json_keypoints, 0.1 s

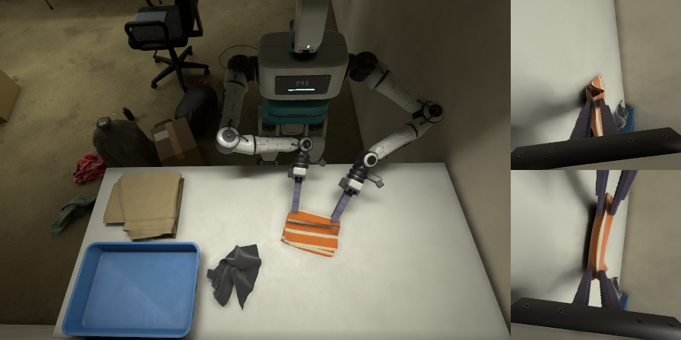R 541 -21 864, 86 -12 -50, 49 -12 86, 18. L 579 128 866, 75 -45 -49, 49 -13 86, 18. Base. Camera 911 -115 1869, -48 -6 -88, -3 100 -5
{"right": {"points": [437.8, -6.2, 924.1, 531.3, -18.4, 847.4, 549.9, -23.1, 880.5]}, "left": {"points": [489.5, 181.8, 924.5, 588.6, 125.7, 882.1, 570.1, 130.7, 849.3]}, "base": [0.0, 0.0, 0.000]}

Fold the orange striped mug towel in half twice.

{"right": {"points": [434.2, -5.0, 925.4, 527.0, -17.1, 847.5, 547.1, -22.3, 883.2]}, "left": {"points": [485.9, 181.9, 926.3, 585.6, 125.6, 885.2, 565.7, 131.0, 849.9]}}
